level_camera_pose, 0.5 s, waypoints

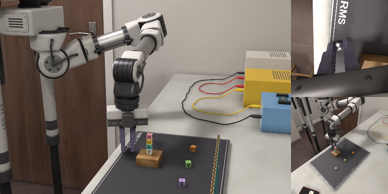R -51 454 997, 0 100 0, 99 0 11, 15. Camera 482, 0 29 96, 100 0 0
R487613499500600500599500511015

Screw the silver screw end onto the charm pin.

R488601499500600500583500556000
